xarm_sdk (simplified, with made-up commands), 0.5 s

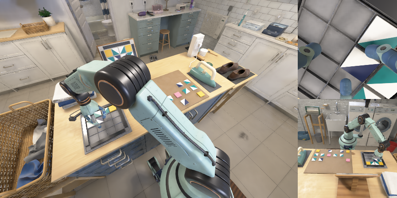R 419 320 40, -26 0 -97, 97 1 -26, 65, tips 0 -48 147, 33 17 148, -33 16 148. Base. Camera 41 175 601, 53 -29 -79, -48 -88 0
arm.set_servo_cartesian([418.7, 320.0, 40.4, -165.1, -0.1, 90.7])
arm.set_gripper_position(386)
arm.move_thumb(0.0, -47.6, 146.6)
arm.move_index(32.9, 16.9, 148.2)
arm.move_middle(-32.6, 15.8, 148.0)
base.move(0.0, 0.0, 0.0)

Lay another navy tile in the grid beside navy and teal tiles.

arm.set_servo_cartesian([397.5, 236.6, 69.2, -165.1, 0.1, 90.9])
arm.set_gripper_position(396)
arm.move_thumb(0.0, -40.8, 146.6)
arm.move_index(36.4, 20.9, 146.4)
arm.move_middle(-36.3, 20.6, 146.5)
